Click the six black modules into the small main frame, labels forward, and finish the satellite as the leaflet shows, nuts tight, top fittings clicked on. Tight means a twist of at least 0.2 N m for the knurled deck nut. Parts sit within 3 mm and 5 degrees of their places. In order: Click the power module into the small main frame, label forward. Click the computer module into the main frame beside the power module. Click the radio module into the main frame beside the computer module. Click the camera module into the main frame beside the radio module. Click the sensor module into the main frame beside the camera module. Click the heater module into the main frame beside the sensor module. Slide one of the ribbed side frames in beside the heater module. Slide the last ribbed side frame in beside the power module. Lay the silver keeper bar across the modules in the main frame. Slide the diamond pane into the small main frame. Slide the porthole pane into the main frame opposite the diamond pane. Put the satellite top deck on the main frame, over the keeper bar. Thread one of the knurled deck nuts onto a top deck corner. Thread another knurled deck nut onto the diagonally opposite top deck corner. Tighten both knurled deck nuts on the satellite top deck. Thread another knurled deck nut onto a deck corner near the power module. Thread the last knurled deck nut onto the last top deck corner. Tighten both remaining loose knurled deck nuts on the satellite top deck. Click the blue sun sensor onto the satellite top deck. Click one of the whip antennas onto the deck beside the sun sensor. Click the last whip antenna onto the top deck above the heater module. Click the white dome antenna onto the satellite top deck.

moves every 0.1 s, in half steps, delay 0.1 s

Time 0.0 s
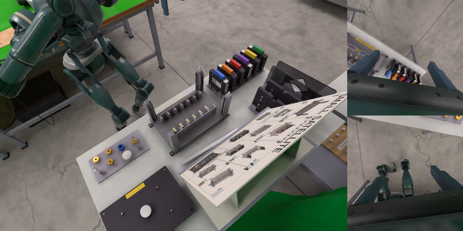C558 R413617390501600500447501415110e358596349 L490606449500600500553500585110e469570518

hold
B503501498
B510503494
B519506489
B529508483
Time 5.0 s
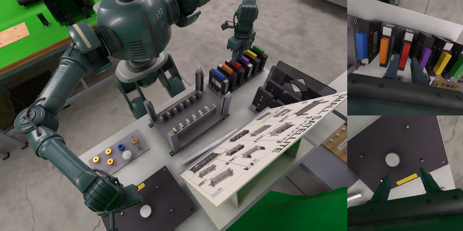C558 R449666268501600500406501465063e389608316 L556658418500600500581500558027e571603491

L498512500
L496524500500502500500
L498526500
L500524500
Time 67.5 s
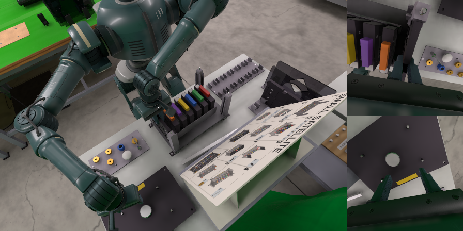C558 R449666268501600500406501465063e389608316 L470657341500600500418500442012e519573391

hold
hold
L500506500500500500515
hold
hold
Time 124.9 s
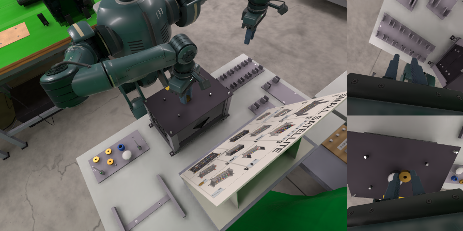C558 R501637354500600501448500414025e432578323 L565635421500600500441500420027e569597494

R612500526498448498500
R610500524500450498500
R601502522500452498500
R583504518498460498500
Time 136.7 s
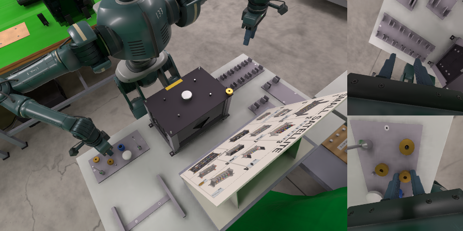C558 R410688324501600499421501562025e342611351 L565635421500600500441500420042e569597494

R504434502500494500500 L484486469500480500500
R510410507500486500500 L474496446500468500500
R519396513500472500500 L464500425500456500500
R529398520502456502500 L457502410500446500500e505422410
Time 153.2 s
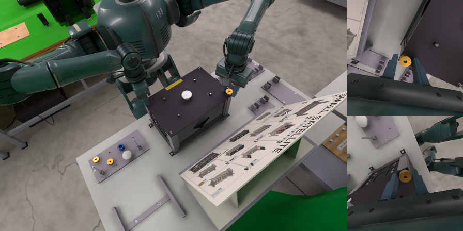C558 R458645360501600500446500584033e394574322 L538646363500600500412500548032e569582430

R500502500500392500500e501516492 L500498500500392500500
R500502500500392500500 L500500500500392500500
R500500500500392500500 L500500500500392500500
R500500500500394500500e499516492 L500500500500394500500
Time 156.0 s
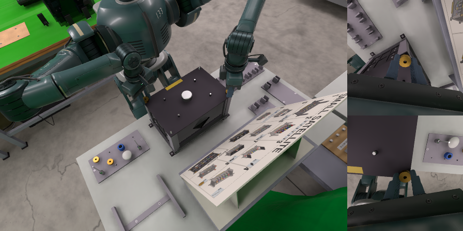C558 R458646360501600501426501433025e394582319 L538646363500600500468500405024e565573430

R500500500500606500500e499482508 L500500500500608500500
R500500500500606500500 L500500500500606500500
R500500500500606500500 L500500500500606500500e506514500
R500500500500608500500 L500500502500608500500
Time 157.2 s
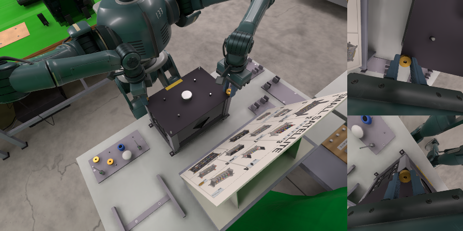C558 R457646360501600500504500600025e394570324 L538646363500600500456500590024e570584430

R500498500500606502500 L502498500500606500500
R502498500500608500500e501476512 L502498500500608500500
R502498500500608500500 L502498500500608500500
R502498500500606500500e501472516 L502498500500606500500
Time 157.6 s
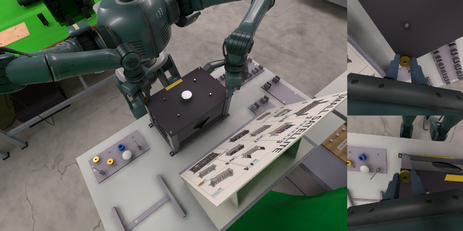C558 R457646360501600500573500568025e394566326 L538646363500600500532500595024e570587430

R502498500500608500500 L502498500500606500500
R502498500502608500500 L502498500500606500500e502506500
R502498500502606500500 L502498500500608500500
R502498500500606500500e504468524 L502498500500608500500
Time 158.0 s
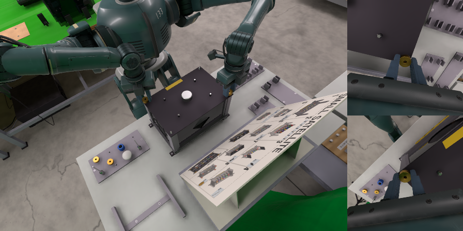C558 R457646360500600500600500496025e395560330 L538646363500600500590500545024e571589430

R502498500500604500500 L502498500500604500500
R502496500500586500500 L502498500500584500500
R502496500500562500500 L502498500500562500500e500498500
R502496500500534500500 L500498500500534500500
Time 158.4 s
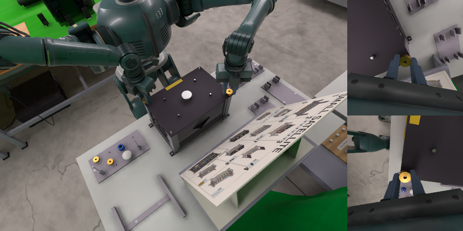C558 R457646360501600500579500438025e396555334 L538646363500600500599500484024e571591430

hold
L500498500500502500500
hold
R502496500500498500515 L500498500500500500514
R502496500500498500508 L500498500500500500508
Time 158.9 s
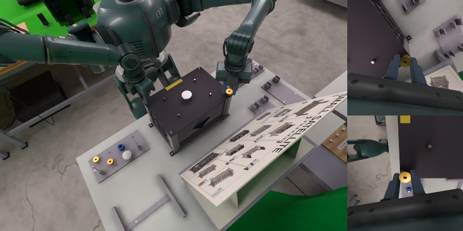C558 R457646360501600500575500434025e396554335 L538646363500600500598500478024e571591430

hold
hold
hold
hold
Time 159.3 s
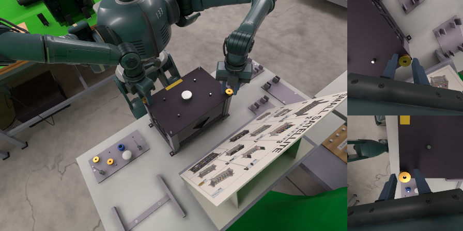C558 R458645360501600500575500434040e396554335 L538646363500600500598500478032e571591430

hold
hold
R500500500500496500500 L500500500500496500500
R500500500500478500500 L500500500500478500500
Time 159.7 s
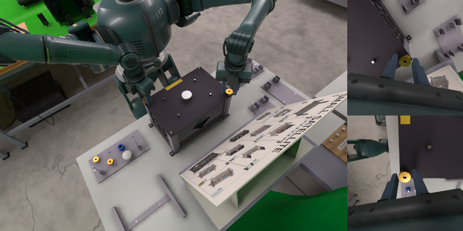C558 R458645360501600500576500435033e396555335 L538646363500600500598500479032e571591430

R500500500500456500500 L500500500500456500500
R500500498500428500500 L500500500500426500500
R500500498500406500500e495524482 L500500500500404500500
R500502500500394500500 L500500500500396500500
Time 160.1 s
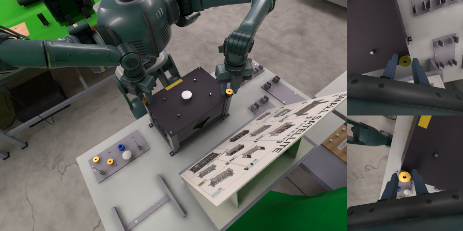C558 R458645360500600501598500479033e395559331 L538646363500600500596500529032e571590430

R500500500500394500500 L500500500500394500500e498486502
R500500500500394500500 L500500500500392500500
R500500500500394498500 L500500500500394500500
R500502500500392498500e495524486 L500500500500394502500
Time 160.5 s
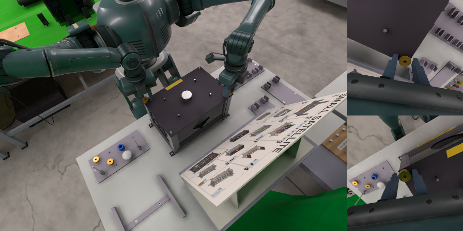C558 R458645360500600501584499554033e394565327 L538646363501600500548500588032e571588430

R500500500500392500500 L500500500500392502500
R500500500500394500500 L502500500500394500500e496482504
R500500500500394500500 L502500500500394500500
R498500500500392498500e497520492 L500498500500392500500
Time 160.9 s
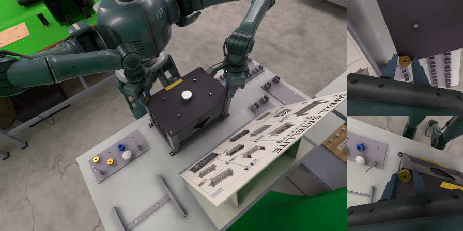C558 R458646360500600501531499595033e394569325 L538646363500600500482500598032e570586430

R500500500500392498500 L500500500500392500500
R500500500500394500500 L498500500500394500500
R500500500500394500500 L498500500500394500500
R500500500500392500500e501516492 L500500500500392500500e492480499
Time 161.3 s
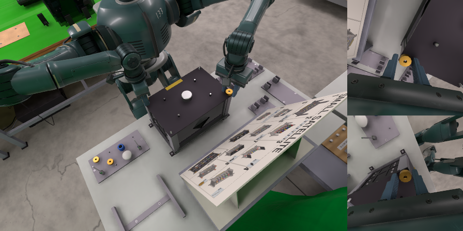C558 R458645360501600501446500584033e394575322 L538646363500600500412500548032e569582431

R500500500500394500500 L500500500500394500500
R500500500500392500500 L500498500500392500500
R500500500500392500500e501516492 L500500500500396500500
R500500500500394500500 L500500498500414500500
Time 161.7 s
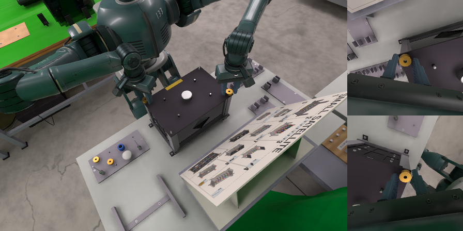C558 R458645360500600500402500521033e394578320 L538646363500600500404500473032e568579431

R500500500500394500500 L500500500500438500500
R500502500500394498500e498516496 L500500500500466500500
R500502500500392500500 L500500500
R500500500500392500500
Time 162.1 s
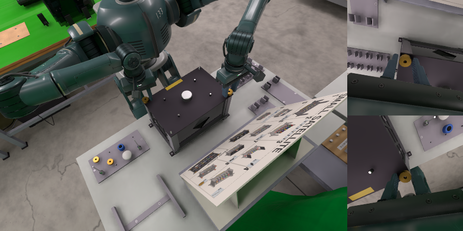C558 R458646360501600500416501446033e394582319 L538646363500600500416500446032e567578431

R500500500500392500500e502512496
R500500500500394500500
R500500502500396500500
R500500500500416500500
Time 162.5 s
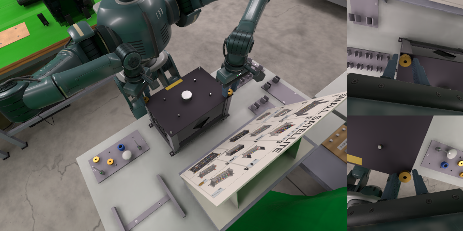C558 R458645360501600500478500402033e395585318 L538646363500600500416500446032e567578431

R500500500500438500500
R500500500500466500500
hold
hold
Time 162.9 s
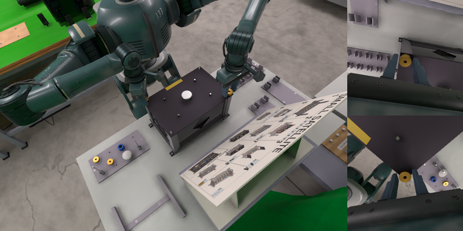C558 R458645360501600500507500400033e395587317 L538646363500600500416500446032e567578431

R500500500500500500468 L500500500500500500468
hold
hold
hold
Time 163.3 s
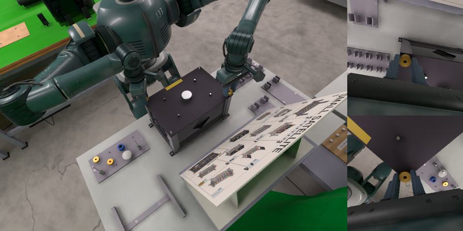C558 R458645360501600500507500400025e395587317 L538646363500600500416500446025e567578431

R500500500500504500500e498492502
R500500500500522500500e500488504
R500500500500546500500
R500500500500574500500
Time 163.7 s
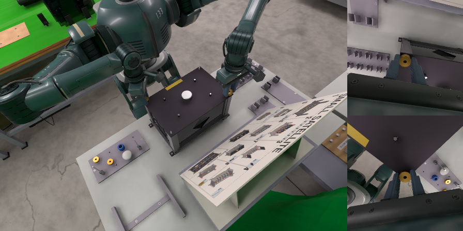C558 R458645360501600500491501400025e395585318 L538646363500600500416500446024e567578431

R500500500500594500500
R500500500500604500500e498482506
R500500500500608500500
R500500500500608500500
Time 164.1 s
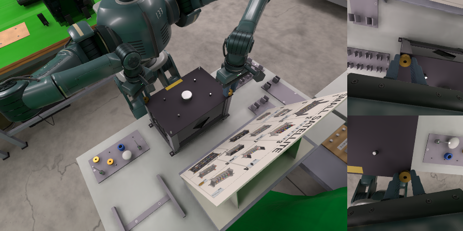C558 R458646360501600500427501432025e394583319 L538646363500600500416500446024e567577431

R500500500500606500500e498484506
R500500500500606500500
R500500500500608500500e499480508 L500500500500504500500
R500500500500608500500 L500500500500522500500
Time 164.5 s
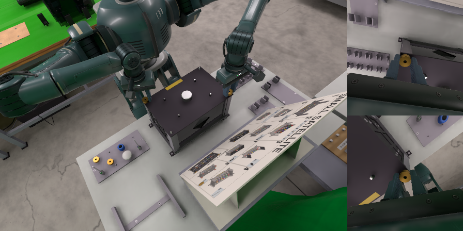C558 R458646360501600500400501504025e394579320 L538646363500600500415500447024e567578431

R500500500500608500500e499480508 L500500500500544500500
R500500500502606500500 L500500500500572500500
R500498500502606500500e499480510 L500500500500594500500e504510500
R502498500500608500500 L500500500500604500500
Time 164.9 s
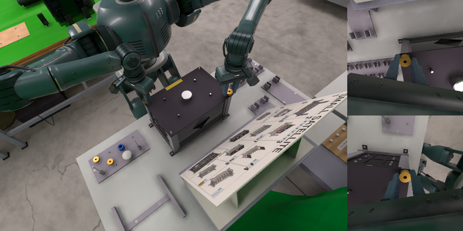C558 R457646360501600500425500566025e394576321 L538646363500600500401500484024e568579431

R502498500500608502500 L502500500500604500500
R502498500500608500500e501478510 L502500500500606500500
R502498500500606500500 L502500500500606500500
R502498500500606500500e499476514 L502500500500604500500e504508498
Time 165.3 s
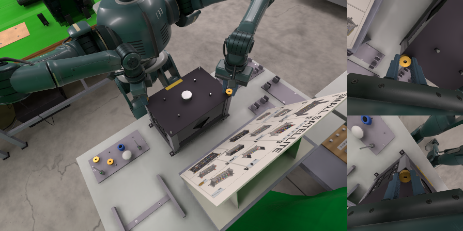C558 R457646360501600500504500600025e394571323 L538646363500600500424500565024e569583430

R502498500500608500500 L502500500500604500500
R502498500500608500500 L502500500500606500500
R502498498500608500500e501474516 L502500500500606500500
R502498498500606500500 L502498500500606500500
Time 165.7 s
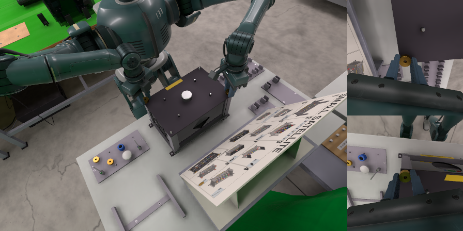C558 R457646360501600500566499575025e394568325 L538646363500600500481500598024e570585430

R502498498500606500500 L502498500500606500500e502506500
R502498498500608500500 L502498500500606500500
R502498498500608500500e502470520 L502498500500606500500
R502498498500608500500 L502498500500606500500
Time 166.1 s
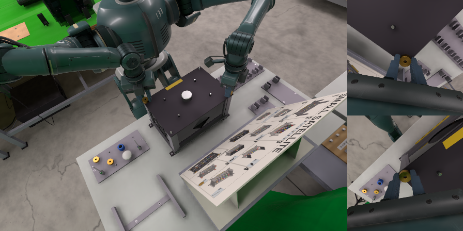C558 R457646360501600500600499496025e395561330 L538646363500600500563500578024e571588430

R502496498500602500500 L502498500500602500500
R502496498500584500500 L502498500500584500500e502502502
R502496498500562500500 L502498500500562500500
R502496498500534500500 L500498500500536500500
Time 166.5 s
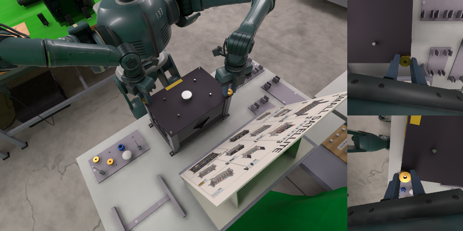C558 R457646360501600500579500439025e396556334 L538646363500600500596500529025e571590430

R502496498500512500500
hold
hold
R502496498500498500515 L502498502500502500517
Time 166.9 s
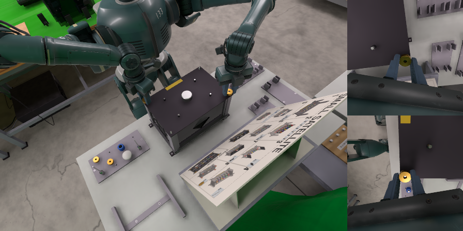C558 R457646360500600500575500434025e396555334 L538646363500600500597500523025e571590430

R502496498500498500508
L500500500
hold
R500502500500488500500 L498494500
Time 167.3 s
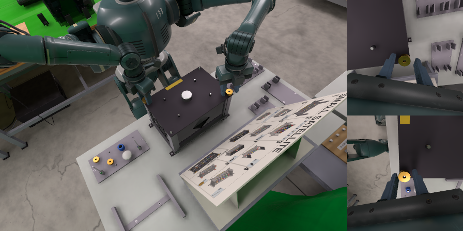C558 R458645360501600500576500435033e396555334 L538646363500600500597500523042e571590430

R500500502500468500500e498506496 L500482502
R498500502500440500500 L502462504500492500500
R498500500500414500500 L507442513500476500500
R500502500500398500500 L512444523500454500500
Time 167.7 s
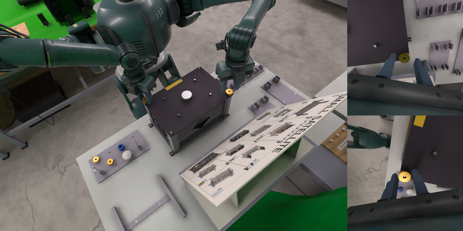C558 R458645360501600500595499470033e395559331 L539639364500600500595500530042e571587432

R500500500500394500500e497526482 L517464537500430500500
R500500500500394500500 L522486548500412500500
R500500500500394500500 L526496552500402500500e512486557
R500500500500394500500 L526500552502398500500
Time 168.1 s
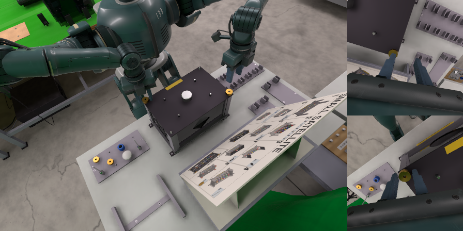C558 R458645360500600501593499537033e394563328 L542634372500600500569500573042e572584439

R500500500500394500500e499522486 L526500554502396500500
R500500500500394498500 L526500556500396500500
R500500500500392498500 L526498554500394500500
R500500500500392500500e501518490 L526500554502394500500
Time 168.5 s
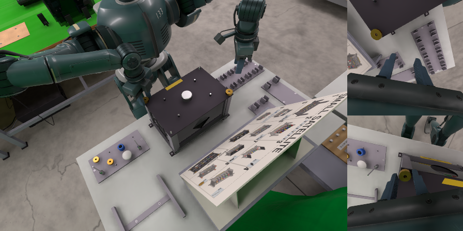C558 R458645360501600501530499595033e394570324 L548634385500600500489500599042e575584455

R500502500498392500500 L528500554502396500500
R500500500498394500500 L528500554500396500500e499504564
R500500500500394500500 L526500554500396500500
R500500500500392500500e497518490 L526500554500396500500
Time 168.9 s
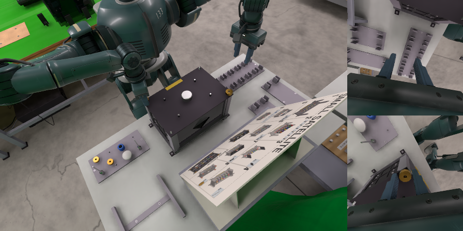C558 R458645360501600500454500589033e394574322 L554634397500600500423500564042e575585469

R500502500500394500500 L526502554502396500500
R500500500500394500500 L526500554502394500500
R500500500500394500500e500514494 L526500554502396500500
R500500500500404500500 L526500554500396498500
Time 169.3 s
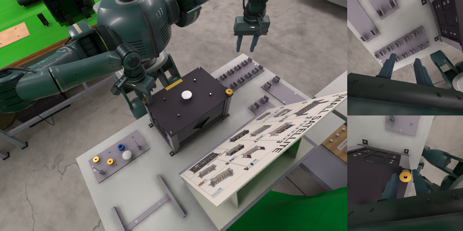C558 R458645360501600500408501540033e394577321 L558634407500600500400500502042e574589478

R498500500500424500500 L526500554500396498500
R500500500500452500500 L524500550502406500500
R500500500 L521500542502420500500
L514502529502444500500
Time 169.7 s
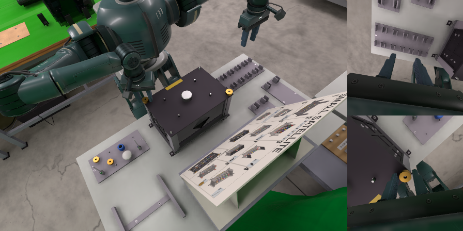C558 R458645360501600500400501493033e394580320 L564634419500600500428500431042e570597491

R500500500500500500500 L509508517500466500500
L503510508500484500500
hold
hold
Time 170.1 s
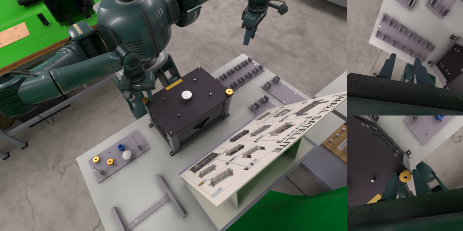C558 R458645360501600500400501493033e394580320 L565635421500600500440500420042e569599494

hold
R500500500500500500468
hold
hold
hold
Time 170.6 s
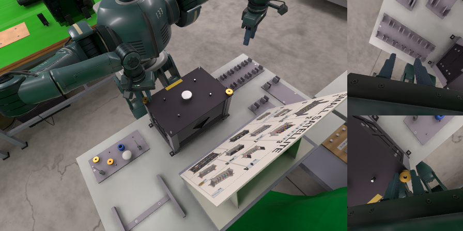C558 R458645360501600500400501493025e394580320 L565635421500600500440500420042e569599493

R500500500500512500500
R500500500500532500500
R500500500500558500500e500486506
R500500500500584500500
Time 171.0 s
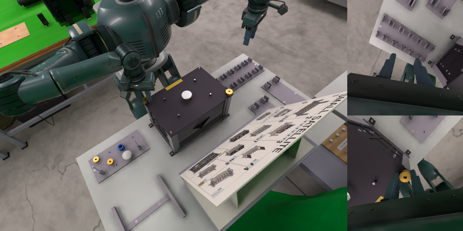C558 R458645360501600500401501516025e394579320 L565635421500600500440500420042e569599493

R500500500500598500500
R500500500500604500500e499482508
R502500500500606500500
R502500500502604500500e499478510
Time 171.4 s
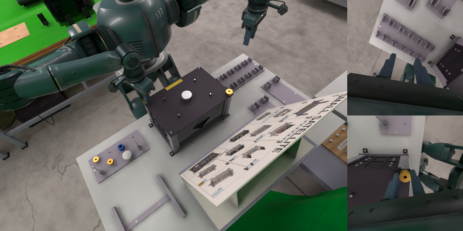C558 R457646360501600500438501578025e394575322 L565635421500600500440500420042e569599493

R502500500502604500500
R502500500500606500500
R502500500500606500500e501480510
R502500500500604500500
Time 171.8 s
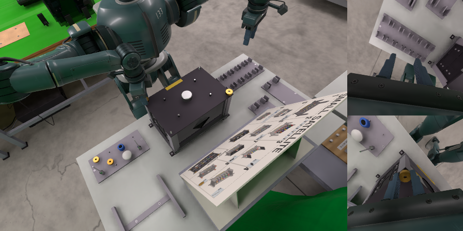C558 R457646360501600500510500600025e394571324 L565635421500600500440500420042e569599493

R502500498500604500500e501476512
R502498498500604500500
R502498498500604500500
R502498498500604500500e503474516
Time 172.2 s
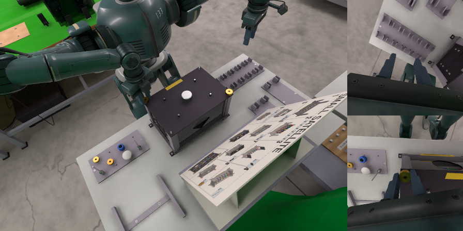C558 R457646360501600500576499565025e394566326 L565635421500600500440500420042e569599493

R502498498500606500500
R502498498500606500500
R502498498500594500500e503474518
R502498498500574500500
